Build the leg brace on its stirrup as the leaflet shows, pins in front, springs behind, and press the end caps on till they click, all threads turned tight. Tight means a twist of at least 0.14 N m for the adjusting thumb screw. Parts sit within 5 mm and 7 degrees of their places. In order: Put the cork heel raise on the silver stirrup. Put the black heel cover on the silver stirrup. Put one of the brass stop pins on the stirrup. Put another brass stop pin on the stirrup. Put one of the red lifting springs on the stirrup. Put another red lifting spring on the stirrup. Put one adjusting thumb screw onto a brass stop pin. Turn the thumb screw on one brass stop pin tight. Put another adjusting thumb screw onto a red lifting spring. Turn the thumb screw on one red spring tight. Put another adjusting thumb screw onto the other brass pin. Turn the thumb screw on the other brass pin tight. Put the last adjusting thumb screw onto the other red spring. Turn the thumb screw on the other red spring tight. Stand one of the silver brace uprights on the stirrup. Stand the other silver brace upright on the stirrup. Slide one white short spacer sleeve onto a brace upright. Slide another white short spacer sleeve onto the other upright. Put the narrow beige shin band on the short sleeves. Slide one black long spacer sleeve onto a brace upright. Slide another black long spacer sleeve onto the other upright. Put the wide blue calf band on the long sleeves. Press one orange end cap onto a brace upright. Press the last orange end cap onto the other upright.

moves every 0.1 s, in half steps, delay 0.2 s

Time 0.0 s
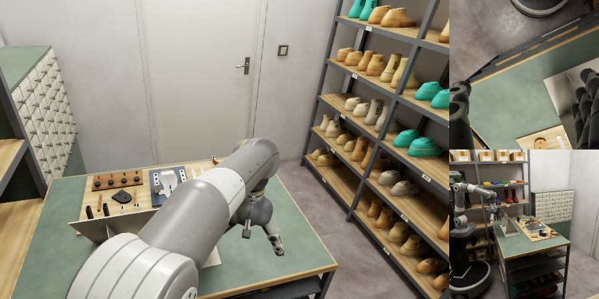C533 R521658377500600500402500521152t500408676i530590678m500590678r470590678e481570288

hold
R500496500
R500488500e500488500
R500476500e500474500
R500466500e500464500
R500458500e500460500
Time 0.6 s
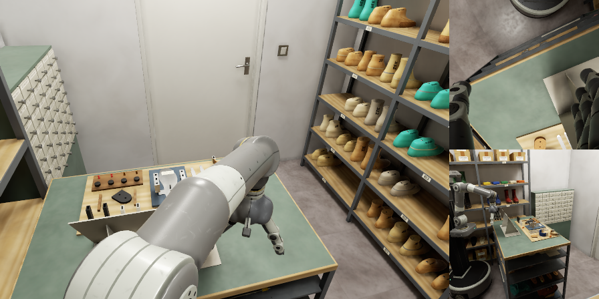C533 R521655377500600500402500521152t500408676i530590678m500590678r470590678e481567288

R500448500e499458499
R500450500e499458499
R501456499e500460500
R501460499e500460500
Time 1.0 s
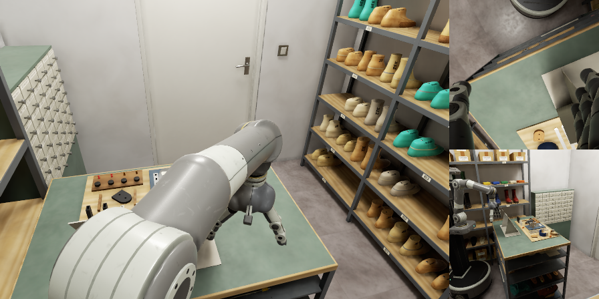C533 R520645377500600500402500521152t500408676i530590678m500590678r470590678e481558288

R500460500e500460500
R500462500e501460501
R500462500e500460500
R500460500e500460500
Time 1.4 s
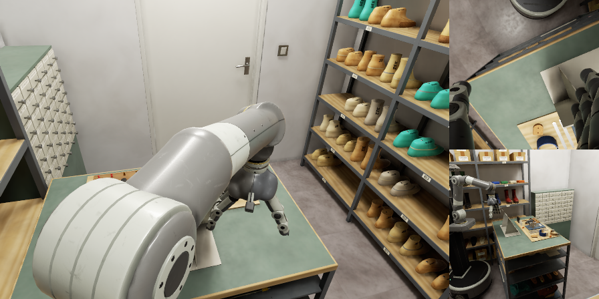C533 R521636377500600500402500521152t500408676i530590678m500590678r470590678e481549288

R500462500e500460500
R500462500e500460500
R500460500e500460500
R500460500e500460500
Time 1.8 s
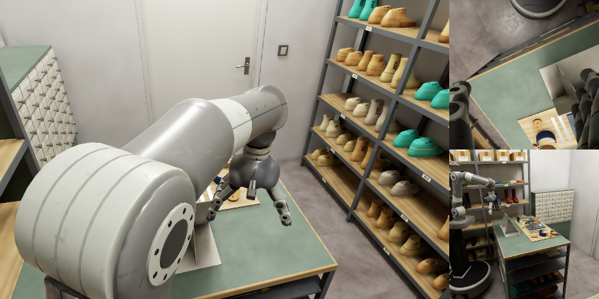C533 R521627377500600500402500521152t500408676i530590678m500590678r470590678e481540288

R500458500e500460500
R500460500e500460500
R500462500e500460500
R500466500e500460500
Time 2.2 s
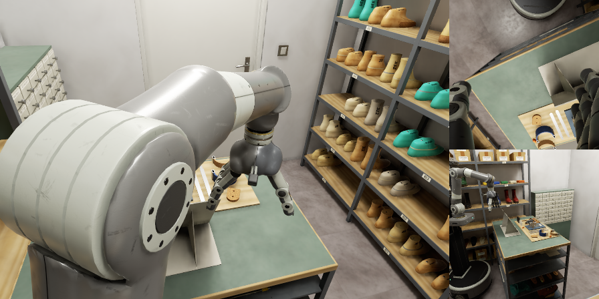C533 R521618377500600500402500521152t500408676i530590678m500590678r470590678e481531288

R500474500e501462501
R500486500e501476501
hold
hold
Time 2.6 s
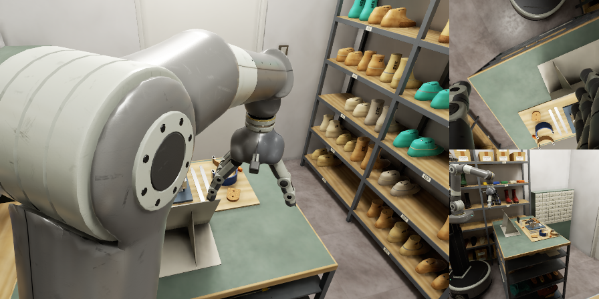C533 R521612377500600500402500521152t500408676i530590678m500590678r470590678e481524289

hold
hold
hold
R493490495t500507500i500493500m500493500r500493500
R486482488t500512500i500488500m500488500r500488500
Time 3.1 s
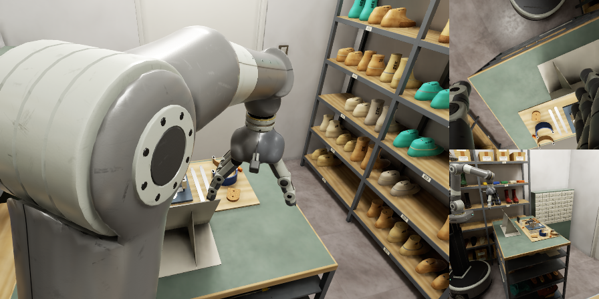C533 R521612377500600500402500521152t500408676i530590678m500590678r470590678e481524289

R475484479i500489500m500489500r500489500
R466492475t500509499i500490499m500490499r500490499
R463498474t500507499i500490499m500490499r500490499
R464502473t500507500i500489500m500489500r500489500
